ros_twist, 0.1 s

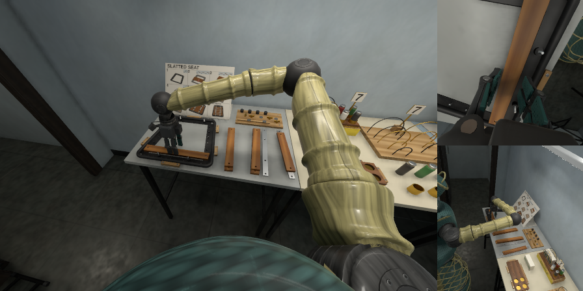R 701 7 50, 0 0 -100, -88 48 0, 47. Base. Head -18 45. Camera 128 -25 592, 67 -22 -71, -31 -95 0

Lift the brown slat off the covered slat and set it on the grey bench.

twist: {linear: {x: -0.055, y: -0.214, z: 0.081}, angular: {x: 0.00, y: -0.01, z: 0.85}}
gripper: {position: 0.047}
cmd_vel: {linear: {x: 0.000, y: 0.000}, angular: {z: -0.01}}
head: {pan: 0.00, tilt: 0.00}
